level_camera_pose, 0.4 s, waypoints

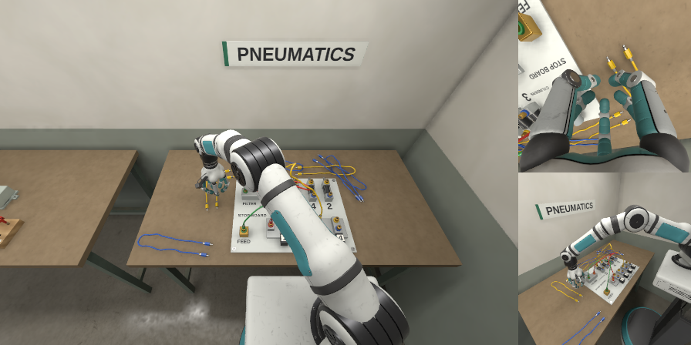R -192 811 571, 3 99 -13, -21 13 97, 32, tips 0 -24 147, 23 -7 147, 14 19 146, -14 19 147, -23 -8 147. Base. Camera 933, 0 77 64, 100 0 0
R452703393503599487479513597032t500500500i500500500m500500500r500500500l500500500 B500500500

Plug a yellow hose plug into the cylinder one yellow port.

R451710397503599488479512597033
